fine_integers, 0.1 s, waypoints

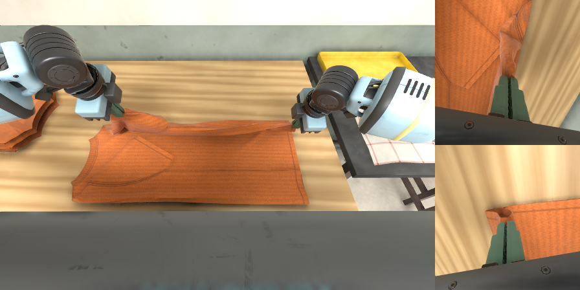R 539 -247 78, 31 0 -95, -95 -1 -31, 2. L 503 258 176, 32 1 -95, 95 0 32, 2. Base. Head 0 57. Camera 144 0 571, 54 0 -84, 0 -100 0
53906,-24682,7832,-20582,20466,-3244,164,50316,25816,17595,20511,20497,3379,209,0,0,0,-13,9988

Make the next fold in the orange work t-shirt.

51730,-24705,7183,-20459,20351,-3430,0,45923,25818,15058,20408,20388,3548,0,-28,0,0,41,9988
